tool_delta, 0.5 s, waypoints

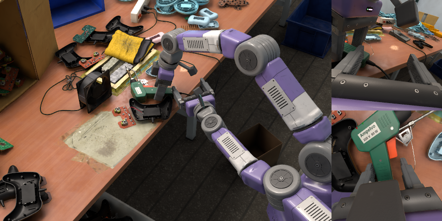R -20 1022 1132, -24 97 2, 1 -2 100, 58. L 84 995 1123, -33 7 94, 94 -7 33, 94. Camera 1043, 0 70 71, 100 0 0

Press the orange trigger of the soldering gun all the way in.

R497495498501499499487 L495500501500499498500
